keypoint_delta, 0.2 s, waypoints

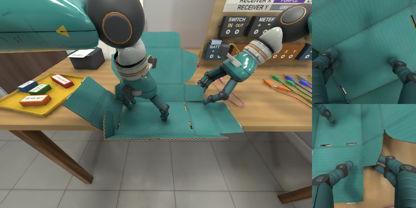R 161 231 306, -58 81 1, 0 -1 100, 44, tips 0 -31 146, 12 31 147, -12 30 147. L -28 245 247, 10 97 24, 88 3 -48, 100, tips 0 59 146, 12 -58 147, -12 -58 147. Base. Head 0 42. Camera 266, 0 67 74, 100 0 0

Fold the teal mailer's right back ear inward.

R494492479499498501497498492t500500500i500499500m500500500 L499512499502501496494500500t500501500i500500500m500502501 B500500500
